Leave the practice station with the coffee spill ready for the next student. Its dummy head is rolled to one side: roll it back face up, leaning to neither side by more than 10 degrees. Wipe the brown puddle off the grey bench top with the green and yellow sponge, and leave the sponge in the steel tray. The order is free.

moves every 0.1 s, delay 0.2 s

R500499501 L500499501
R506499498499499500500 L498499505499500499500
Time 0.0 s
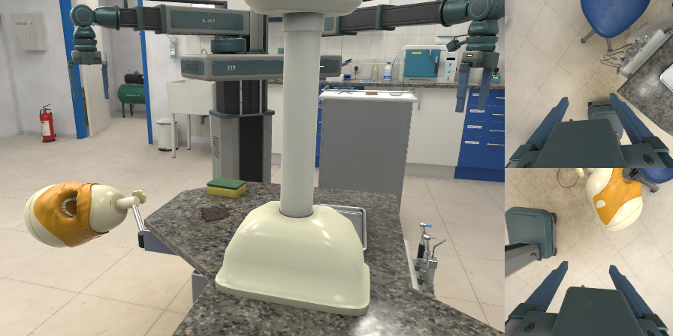C517 R371534557500600500413500451080e392472571 L642534500500600500413500450080e629472522

R514499494499498499500 L494499512497500499500
R528499488498495497500 L488498524495500497500
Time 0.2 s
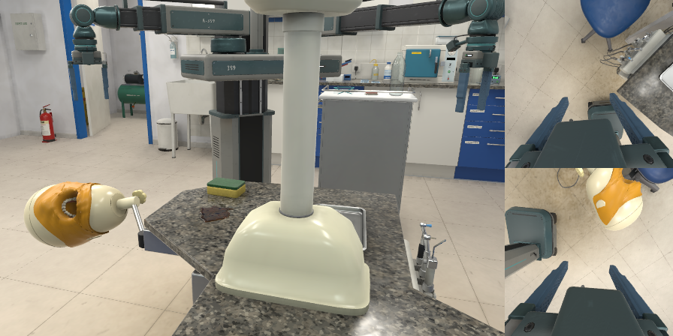C517 R371534557500600500413500450080e393472570 L642534501500600499413500450080e628472523

R541498481497493496500 L482498535492500496500
R550498477496491496500 L478497541491500495500
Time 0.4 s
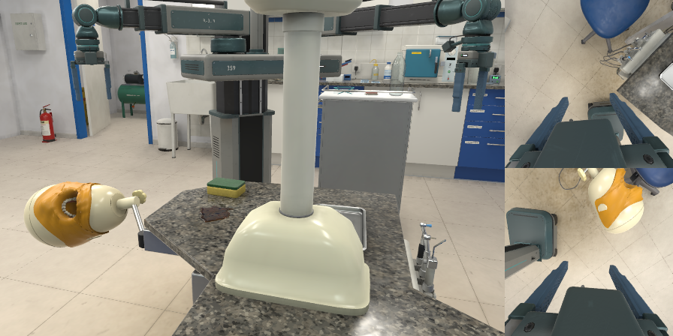C517 R375534555501600499414501449080e394472570 L640534503501600497413499450080e627472525

R553498476496491496500 L478496543490500495500
R553497476496491495500 L477495543490500494500
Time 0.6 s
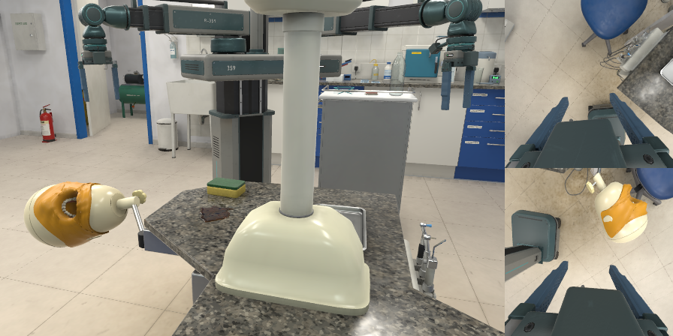C517 R387534549505600497418502442080e404472567 L635534513506599490413500450080e618472541

R552497475495491495500 L477494543490500494500
R552497475495490495500 L477493542491500495500
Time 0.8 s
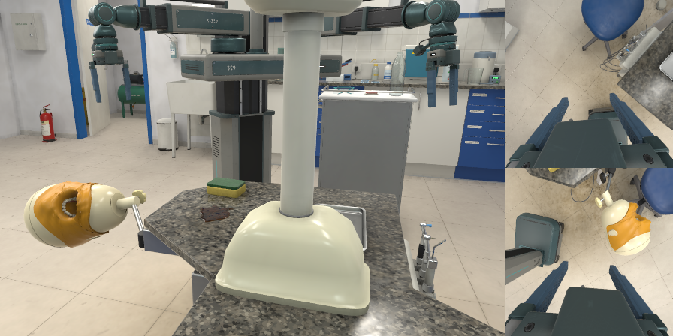C517 R398534544508600495423503437080e412472565 L630533522510598482413500450080e611472555

R552497476496491495500 L478492542491500495500
R553496475496491495500 L479492541491500495500
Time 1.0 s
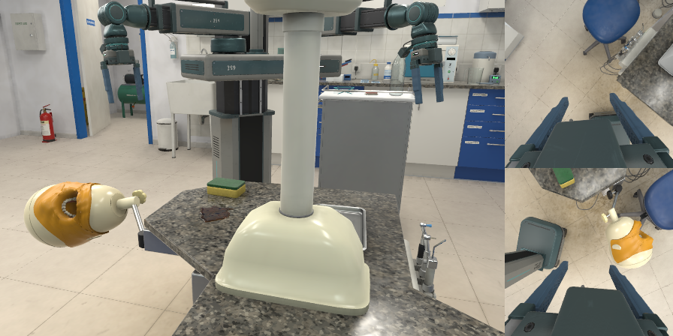C517 R406534540511599492426503433080e416472563 L626532529513596477413500450080e607472562

R552496475495491495500 L481492537492500495500
R552495475495490495500 L485493528494500497500
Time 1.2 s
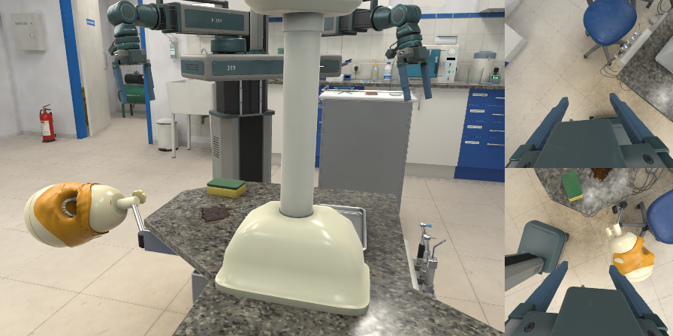C517 R421533534516598491432504427080e426472559 L620530540518594469413500450080e596472580

R552495475496491494500 L491495517496500498500
R552495474496491494500 L497497508
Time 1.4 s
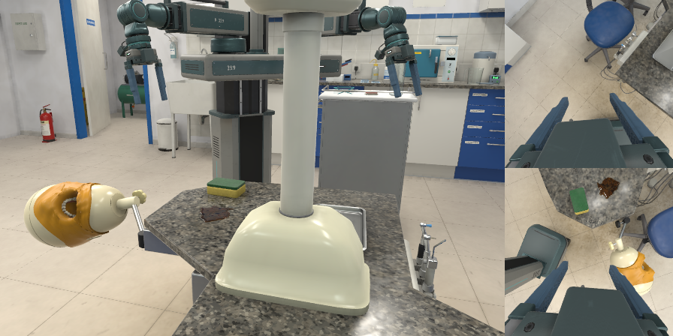C517 R432533528520597489438504422080e433472557 L616529546520591465413500450080e591472589

R552496474495491495500 L499499503
R553495475495491495500
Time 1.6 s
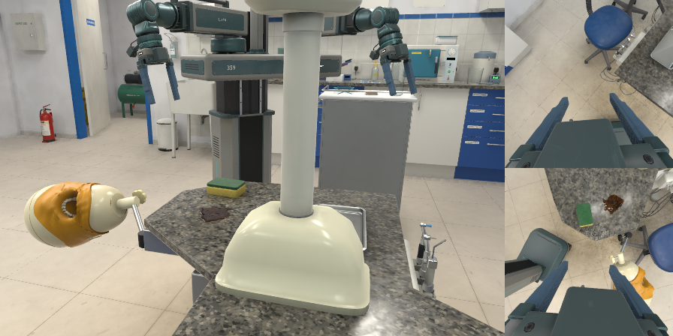C517 R443532523524596488443504418080e439471553 L615528548521591464413500450080e589471592

R553494476495491495500
R552494476495491495500
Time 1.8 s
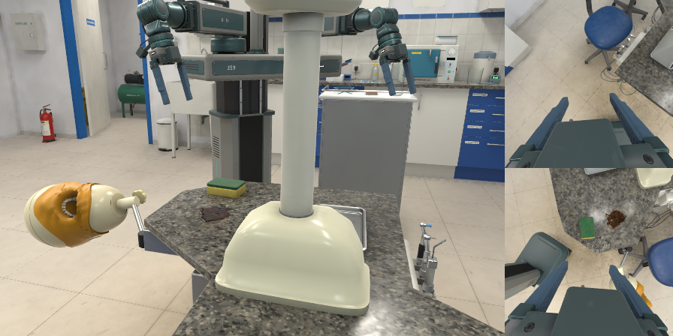C517 R454531518528595487449503414080e446472550 L615529548521591463413500450080e589472592

R551494476496491495500
R547494478496491495500
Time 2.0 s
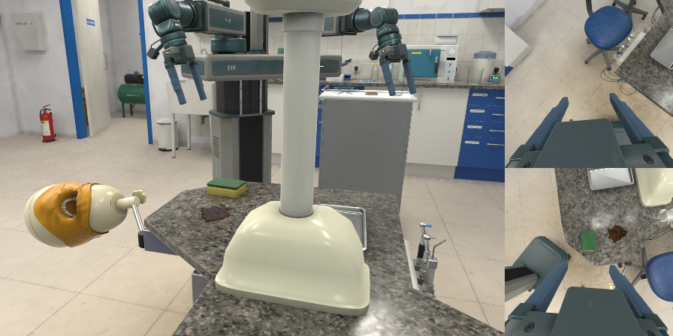C517 R465530513532594486455502411080e452472546 L615529548521591464413500450080e589472592

R539494481496493495500
R527495487497495497500
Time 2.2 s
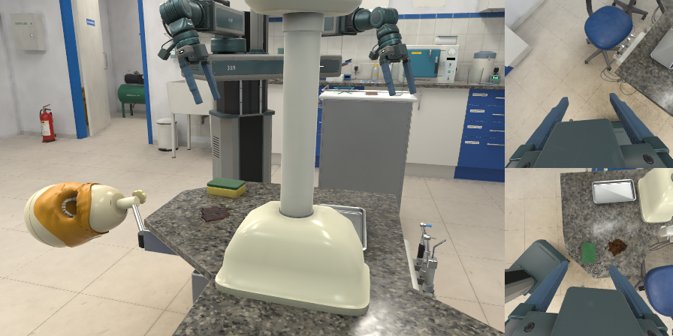C517 R475530508536592486461501408080e458472542 L615529548521591464413500450080e589472592

R516497492
R507498497499499499500
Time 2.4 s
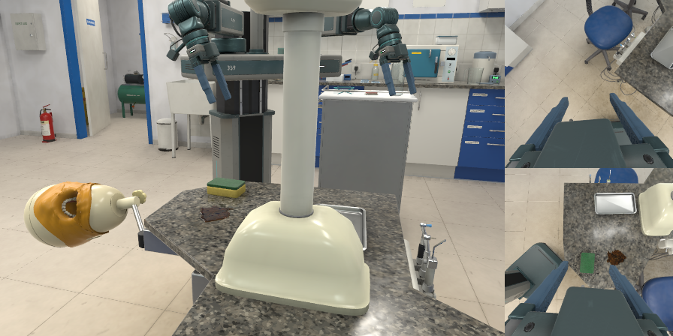C517 R482529505539591485465500406080e462472539 L615529548521591464413500450080e589472592

hold
hold
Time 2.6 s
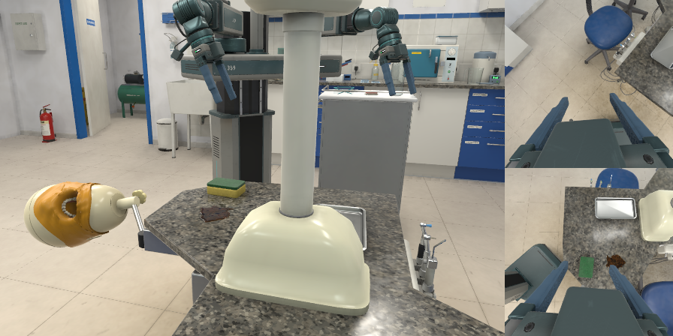C517 R484529504539591485465500406080e463472538 L615529548521591464413500450080e589472592

hold
hold
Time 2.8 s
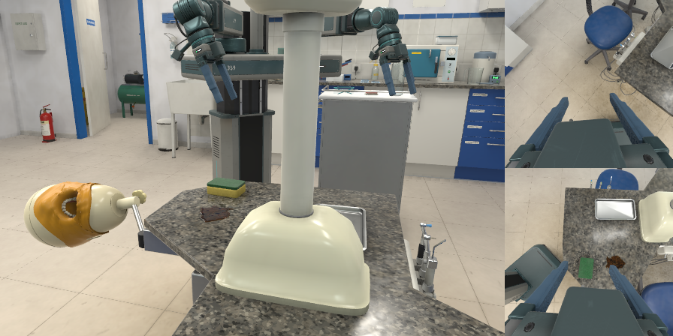C517 R484529504539591485465500406080e463472538 L615529548521591464413500450080e589472592

hold
R499499502
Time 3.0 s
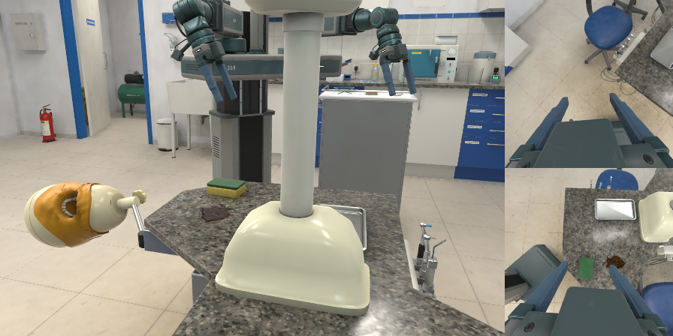C517 R484529504539591485465500406080e463472538 L615529548521591464413500450080e589472592

hold
hold
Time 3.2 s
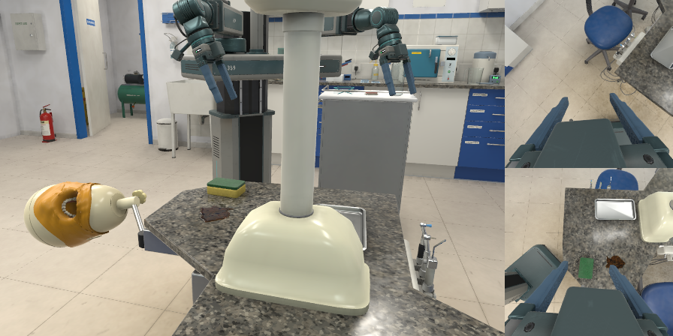C517 R483529504539591485465500406080e463472539 L616529548521591464413500450080e589472592

hold
L500499501
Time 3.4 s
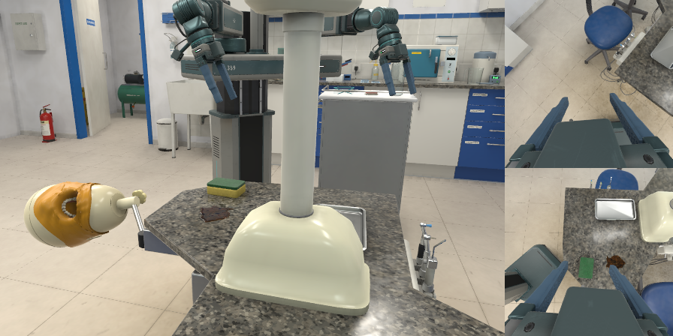C517 R483529504539591485465500406080e462472539 L615529548521591464413500450080e589472592

R500502500e499503499 L500502501e500503500
R500507500e499508499 L500507501e500508500
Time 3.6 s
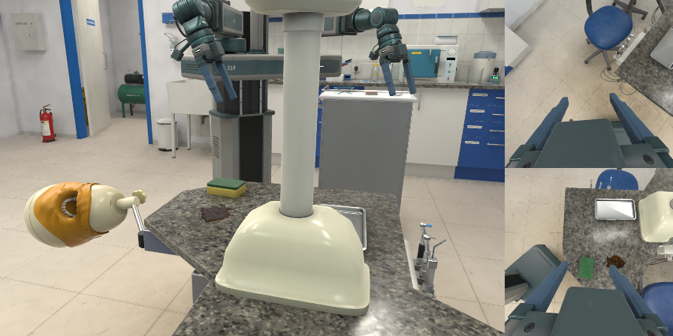C517 R483529504539591485465500406080e462472539 L615529548521591464413500450080e589472592

R500513501e499515500 L500513501e500515501
R500518501e500519500 L500519500e501519500
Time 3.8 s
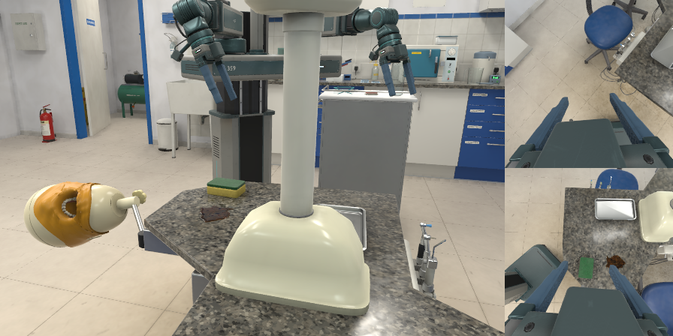C517 R483529504539591485465500406080e462472539 L615529548521591464413500450080e589472592

R500523501e501522499 L500523500e501522499
R500528501e503523498 L500528501e502523497
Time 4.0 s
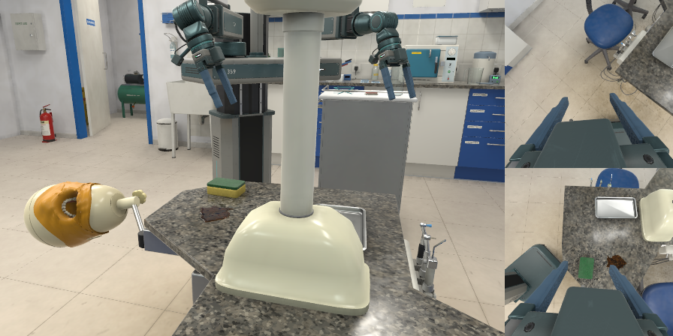C517 R483534504540591485465500406080e462477539 L616534548521591464413500450080e590477592

R500529501e503523498 L500529501e502523497
R500527501e501523499 L500527501e501523499
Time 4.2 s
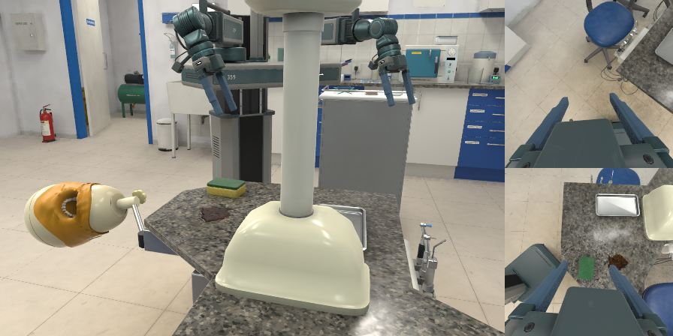C517 R483539504539591485465500406080e463482538 L615539548521591464413500450080e590482592

R500526501e500523499 L500527501e500523500
R500526501e500522499 L500526501e500522501
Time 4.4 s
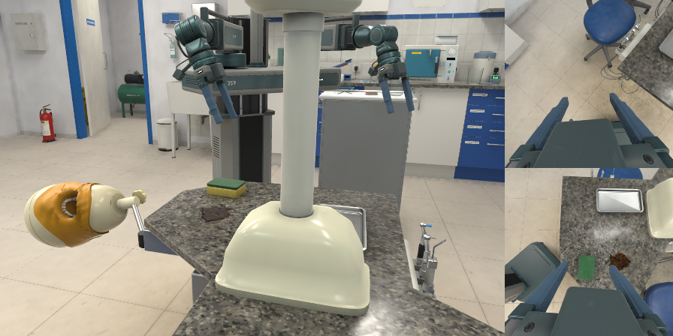C517 R483545504538591486465500406080e463487538 L616545548520592465413500450080e590487591

R500526501e500523499 L500526501e500523501
R500527500e501522499 L500527501e500522500
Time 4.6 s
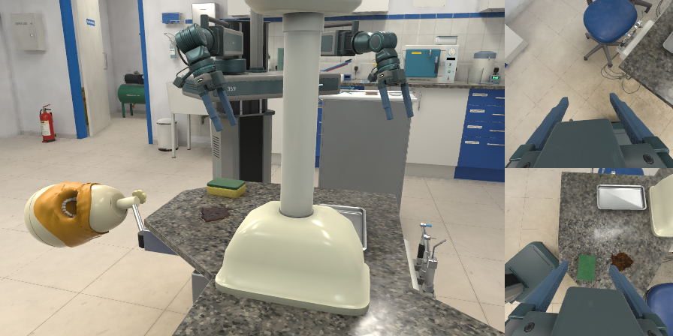C517 R483549504538591486465500406080e463492538 L616550548520592465413500450080e590492591

R500526501e500523499 L500526501e500523500
R500526501e500523500 L500526501e500523500
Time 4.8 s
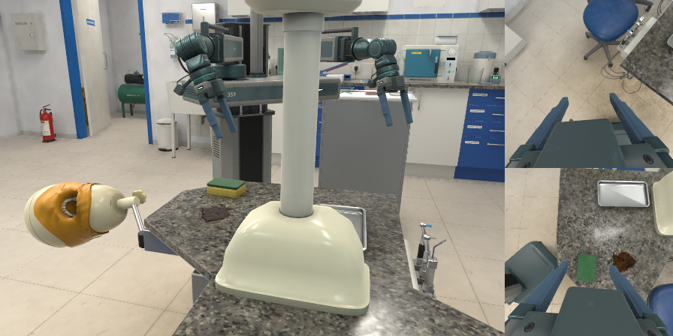C517 R483554504538591486465500406080e463497538 L616554548520592465413500450080e590497591

R500526501e500523500 L500526501e500523500
R500526500e500522499 L500526501e501522500
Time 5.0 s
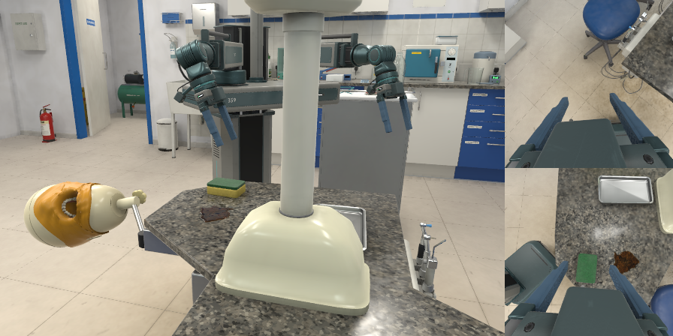C517 R483559504538591486465500406080e463502538 L616559548520591465413500450080e590502591

R500526501e500522499 L500526500e500522500
R500526501e500522500 L500526500e500522500
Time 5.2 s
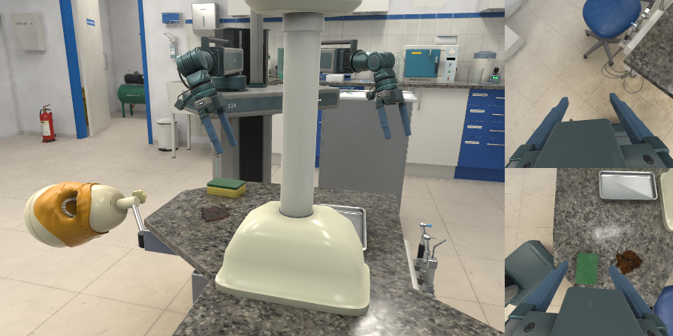C517 R483564504538591486465500406080e463507538 L616564548520591465413500450080e590507591

R500525501e500523500 L500525501e500523500
R500524500e499522499 L500524501e500522501
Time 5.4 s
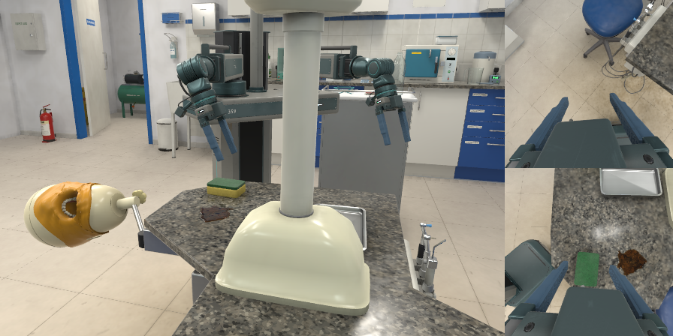C517 R483569504538591486465500406080e463512538 L616569548520591465413500450080e590512591

R500521501e498522500 L500521501e499522503
R500516501e497519501 L500516501e498519503
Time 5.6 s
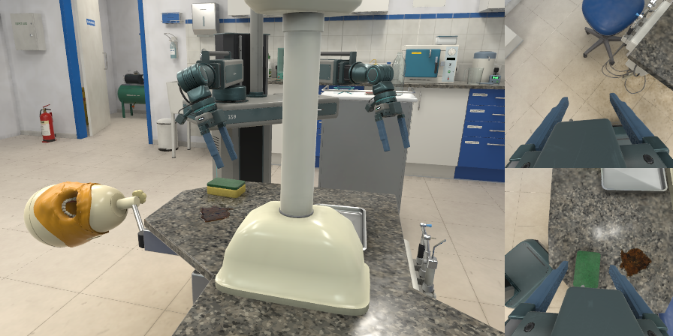C517 R483574504538591485465500406080e463517538 L616574548520591465413500450080e590517592

R500509501e498511500 L499509501e499511502
hold
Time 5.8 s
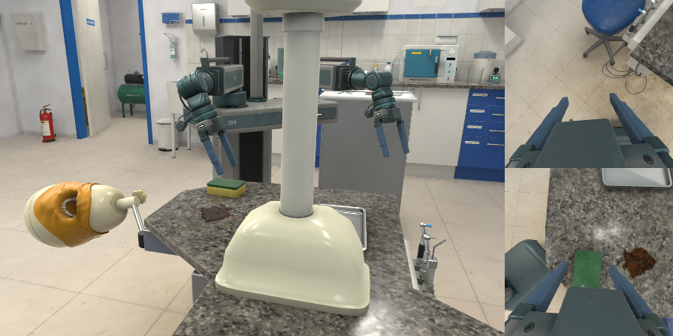C517 R483578504540591485465500406080e462521539 L616578548521591464413500450080e590521592

hold
hold
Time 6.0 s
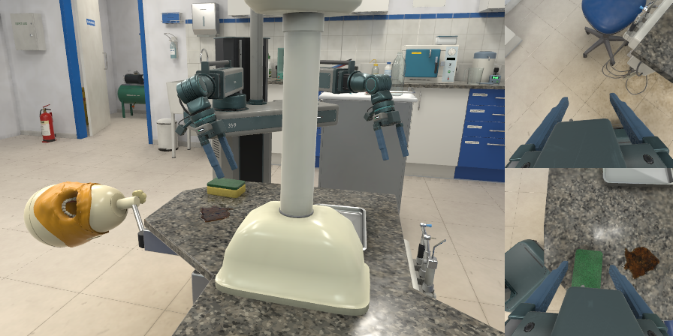C517 R483579504540591485465500406080e462522539 L615579548521591464413500450080e589522592

R500502501e499504499 L500502501e500504501
R500510501e499511500 L500510501e500511501
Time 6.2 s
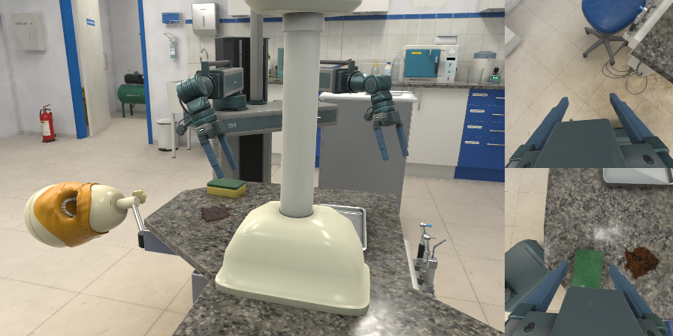C517 R483579504540591485465500406080e462522539 L615579548521591464413500450080e589522592

R500519500e500519499 L501518501e501519500
R500523500e500523499 L501523500e501523499
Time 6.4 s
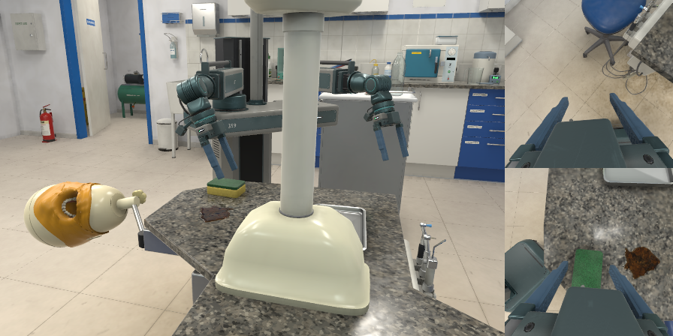C517 R483581504540591485465500406080e462524539 L615581548521591464413500450080e589524592

R500522501e499523500 L500522500e500523500
R499517501e499518500 L499517501e500518501
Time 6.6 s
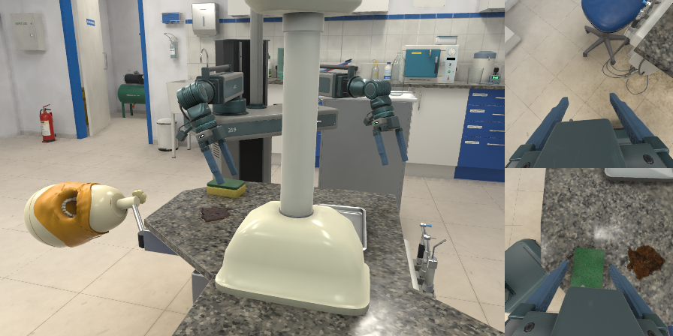C517 R484586504539591485465500406080e463529539 L616586548521591464413500450080e590529592

Re499510500 L500508501e500510501
hold
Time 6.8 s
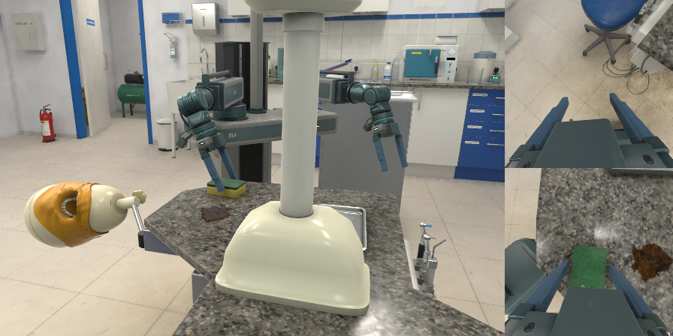C517 R483590504539591485465500406080e462533539 L616590548521591464413500450080e589533592

R500498501
hold
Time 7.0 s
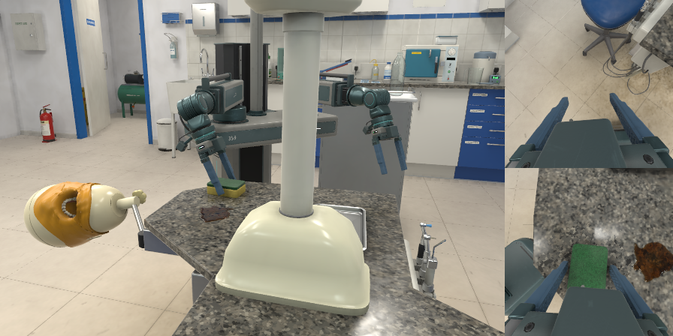C517 R483591504540591485465500406080e462534539 L616591548521591464413500450080e590534592

hold
R499499502500501500500
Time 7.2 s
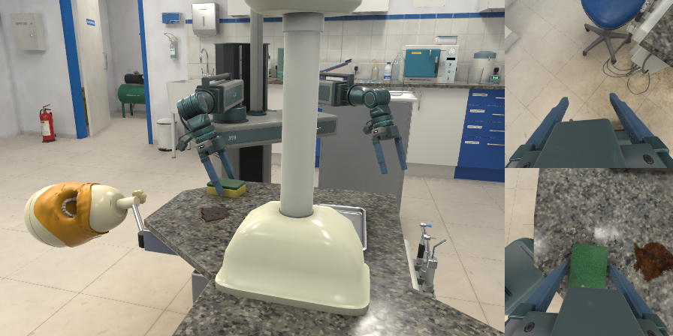C517 R483591504539591485465500406080e462534539 L616591548521591464413500450080e590534592

R497499503500502500477
R497499502500502500500
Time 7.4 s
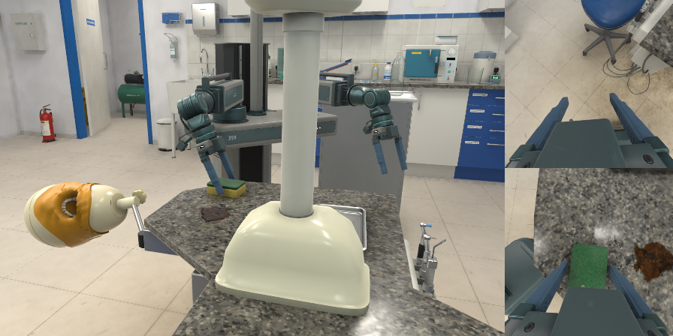C517 R483591504539591485465500406080e462534539 L616591548521591464413500450080e590534592

hold
hold
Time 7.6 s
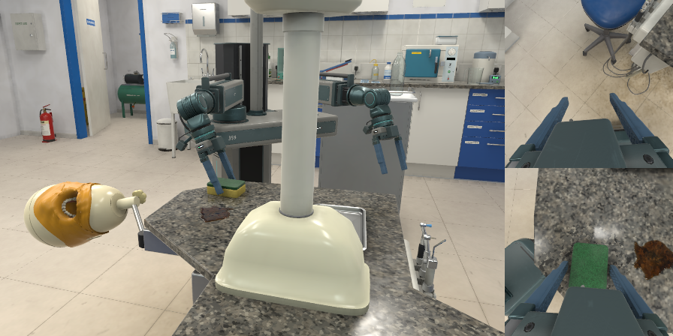C517 R482591505539591484463500407080e462534540 L616591548521591464413500450080e590534592

R500499501
hold
